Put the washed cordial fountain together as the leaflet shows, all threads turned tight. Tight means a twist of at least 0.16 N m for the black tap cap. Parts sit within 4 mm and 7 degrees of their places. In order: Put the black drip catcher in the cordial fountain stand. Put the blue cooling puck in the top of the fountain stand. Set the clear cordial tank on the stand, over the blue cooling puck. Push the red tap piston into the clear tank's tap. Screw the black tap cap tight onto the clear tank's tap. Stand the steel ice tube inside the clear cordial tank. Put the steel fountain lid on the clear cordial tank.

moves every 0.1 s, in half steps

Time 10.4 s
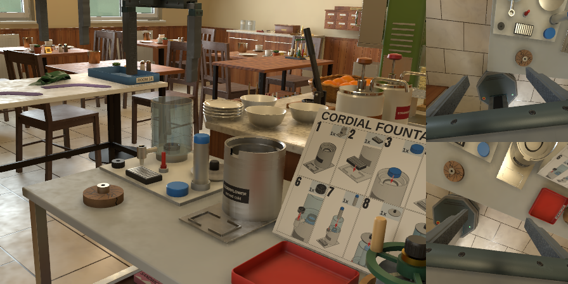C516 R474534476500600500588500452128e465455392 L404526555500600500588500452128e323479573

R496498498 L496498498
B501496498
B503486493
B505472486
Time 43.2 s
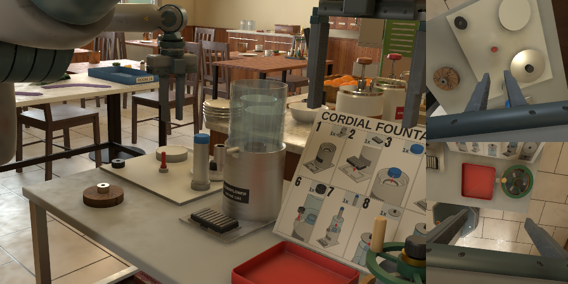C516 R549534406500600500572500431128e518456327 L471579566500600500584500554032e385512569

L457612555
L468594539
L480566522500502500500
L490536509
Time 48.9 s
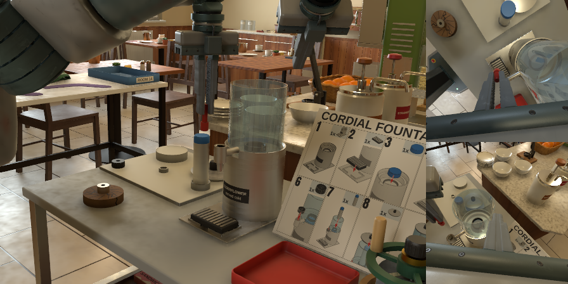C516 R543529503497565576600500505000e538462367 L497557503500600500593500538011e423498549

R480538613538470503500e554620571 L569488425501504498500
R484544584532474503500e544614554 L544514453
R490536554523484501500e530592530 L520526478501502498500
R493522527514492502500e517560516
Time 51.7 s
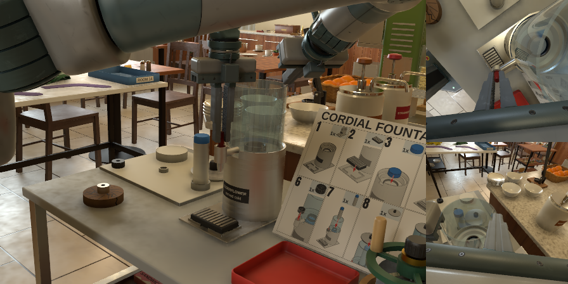C516 R541539517484548586598499519000e546482378 L504570495500600499593500536011e433506541

hold
L497498501
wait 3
L497498501500500500540
hold
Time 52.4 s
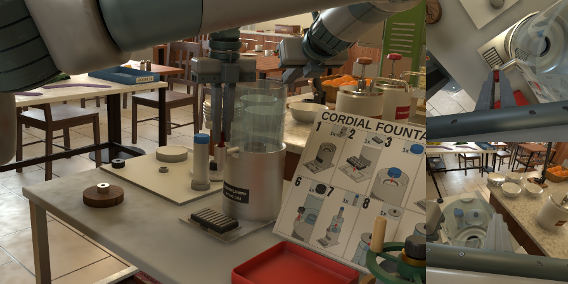C516 R541539517484548586598499519000e546482378 L504570495500600499593500536012e433506541

hold
hold
L498498499
R498500495 L497484501
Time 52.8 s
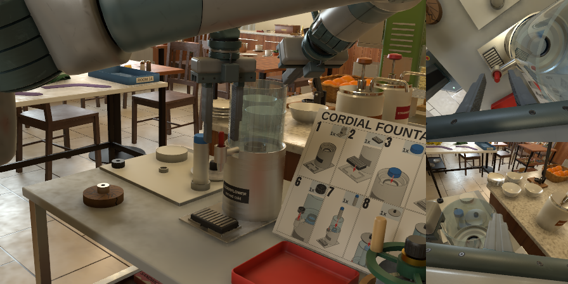C516 R541539517484548586598499519000e546482378 L504570495500600499593500536051e433506541

R500484489 L495468502500498500500
R511462470 L480452511500494500500
R523440447 L457446523500488500500
R535436424 L427460545500476500500
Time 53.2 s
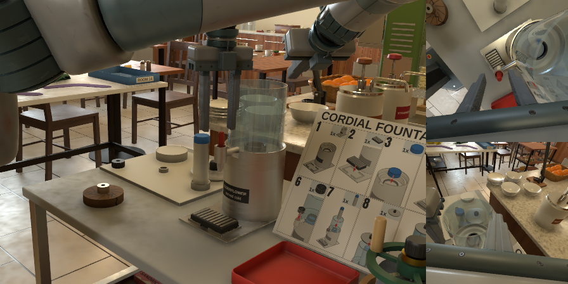C516 R544534512483550585598499519000e546480374 L501563497500600499592500540051e431502543

R544444408 L398482565500464500500
R549458401 L383510585500452500500
R551470402 L378532596500446500500
R543478414e488522427 L381546601499440502500
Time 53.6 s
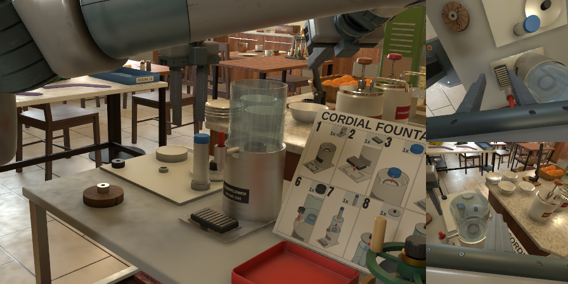C516 R552527497484550585598499519000e544483358 L484565511501600500578500562051e415502556

R534486432e488508447 L382554602499436502500
R519490456e491500470 L385558605499434502500
Re496498489 L388560609499432502500
R499498491 L394562611499432502500
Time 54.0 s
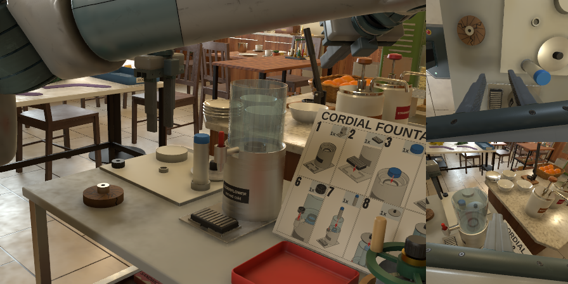C516 R555526489483550585598499520000e542484351 L466574528500600499551500586051e393508567

L397562613499430502500
L403564615502432501500
L404564618502432501500
L408566619502434501500e386528512
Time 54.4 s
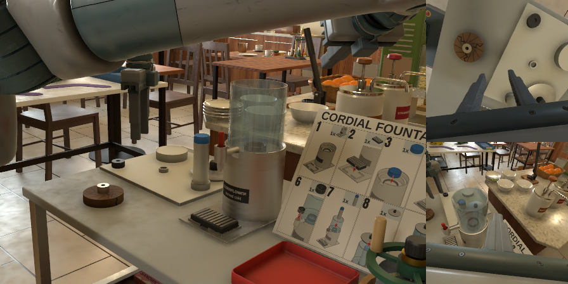C516 R555526489483550585598499520000e542484350 L451584547500600499515501599051e372514572

L411566623500436500500
L418568626500440500500
L422568627500444500500
L429572624502452501500
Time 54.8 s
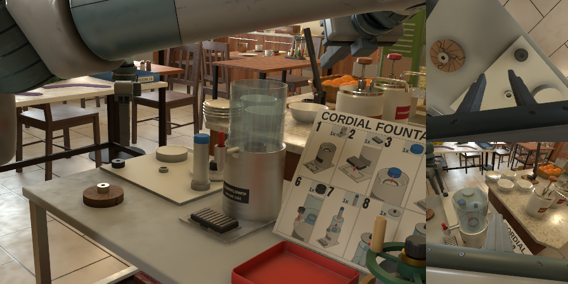C516 R555526489483550585598499520000e542484350 L438596567500600499481501598051e355518573

L438574615502458501500
L453570591502470501500
L470560561502480501500
L484540532503490499500
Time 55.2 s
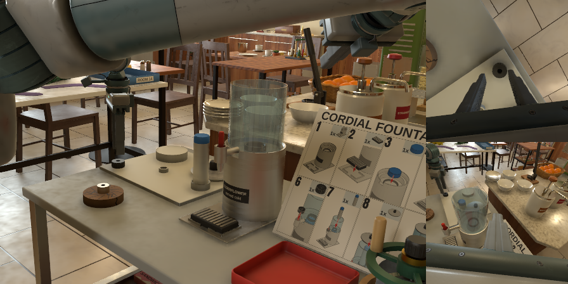C516 R555526489483550585598499520000e542484350 L431607581500600499465501594051e348523572

L492520514
hold
hold
hold
hold
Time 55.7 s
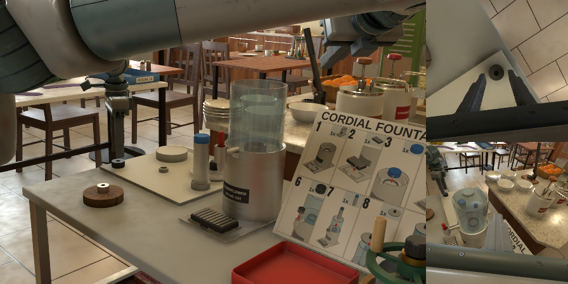C516 R555526489483550585598499520000e542484350 L431608582500600500464500593051e347524572

hold
R496496498 L502498496
hold
hold
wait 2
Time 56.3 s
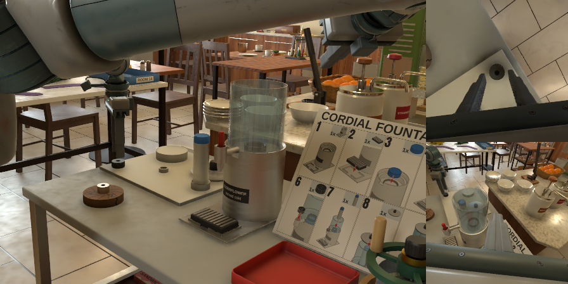C516 R555526489483550585598499520000e542484350 L431608582500600500464500593051e348524572

L496514498500500500504
L496530498
L494542498
L496542498e512514498
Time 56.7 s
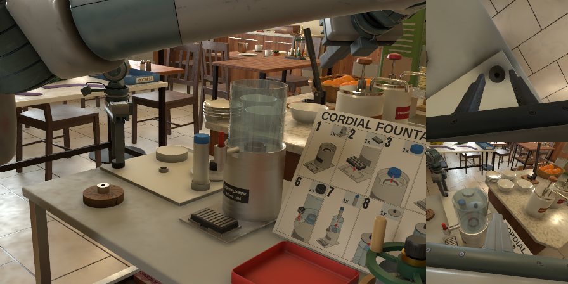C516 R555526489483550585598499520000e542484350 L431612582500600500464500593055e348526572

L496530498
hold
L498504499
hold
hold
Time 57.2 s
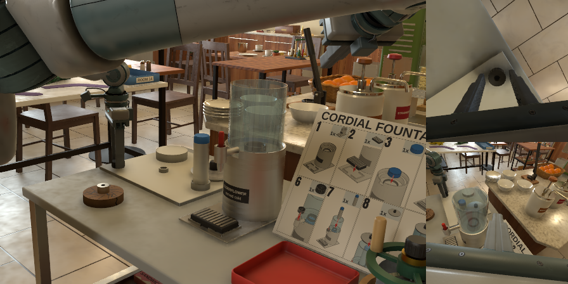C516 R555526489483550585598499520000e542484350 L431616582500600500464500593055e349527571

L498498499500500500460
L498498499500500500460
L498498499500500500460
hold
L499488497
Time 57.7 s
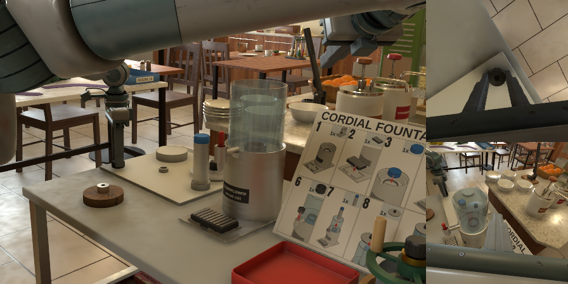C516 R555526489483550585598499520000e542484350 L431616582500600500464500593037e349527571

L502472496500498500500
L514448482500492500500
L533426458500484500500
L556414430500472500500
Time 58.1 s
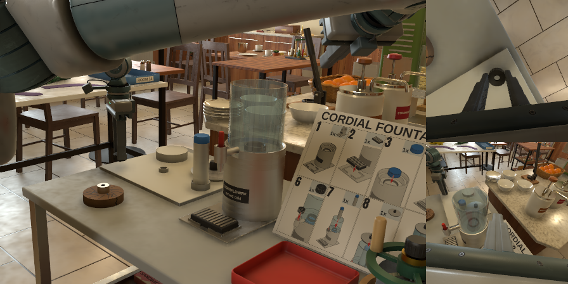C516 R555526489483550585598499520000e542484350 L434608578500600500459500591037e349525572

L573410410502460501500
L586414395500450500500
L593418390500442500500
L595422384498436499500e611476495
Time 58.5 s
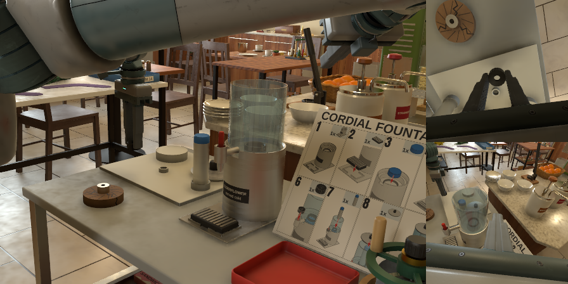C516 R555526489483550585598499520000e542484350 L448594562500600500436500577037e361521572

L597422385500432500500e619472490
L596424382500428500500e622470485
L596426382500424500500e628474476
L596428382498422499500e631472469
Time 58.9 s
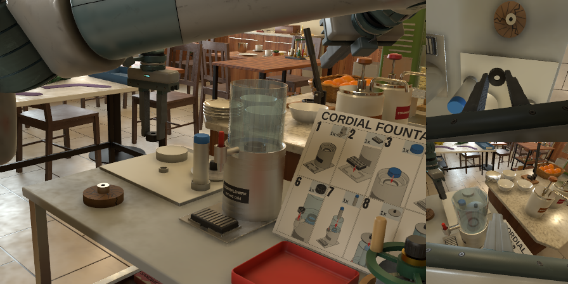C516 R555526489483550585598499520000e542484350 L461584546500600501413499550037e380516570

L598428383498422499500e631466463
L595430384500424500500e631466454
L596430382500424500500e632466446
L597430380500426500500e631464438
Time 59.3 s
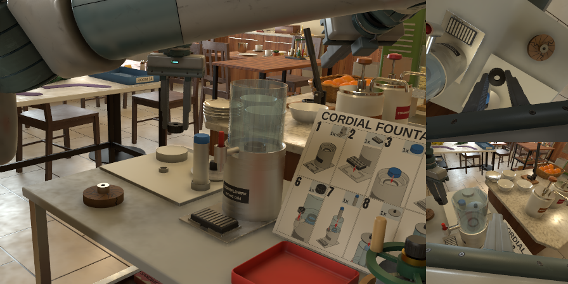C516 R555526489483550585598499520000e542484350 L479571525499600500400499504037e401510564

L597436380499428497500e628464429
L599438381501434498500
L598442383501438498500
L589458393500448500500
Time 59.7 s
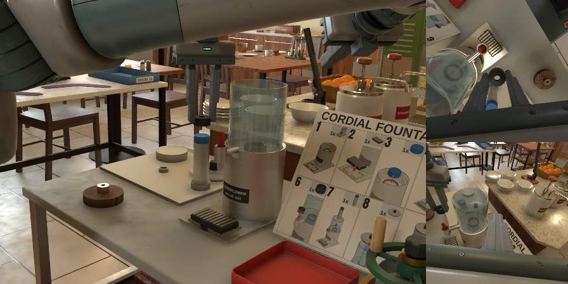C516 R555526489483550585598499520000e542483350 L496562506499600501405500468037e421504551

L574480408498460499500
L552504435499472497500
R496496500 L526526463
L509532484
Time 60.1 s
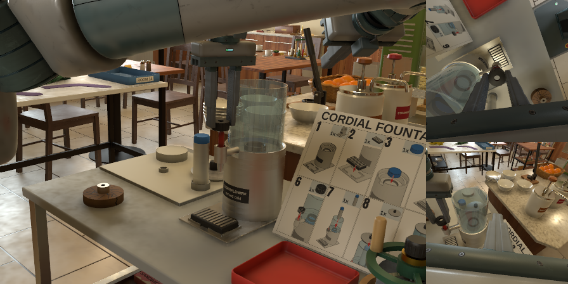C516 R555526489483550585598499520000e542483350 L504563495500600500411500454037e433503541

hold
L498510499
hold
hold
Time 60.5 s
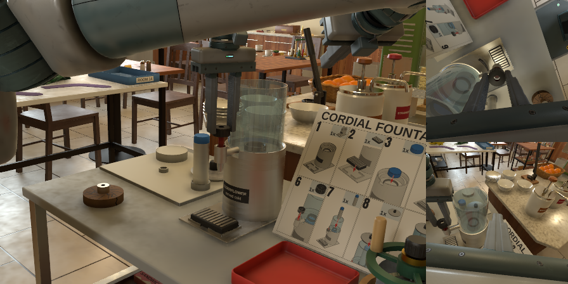C516 R555526489483550585598499520000e542483350 L504565495500600500411500454037e433505541

hold
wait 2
L495498502
hold
hold
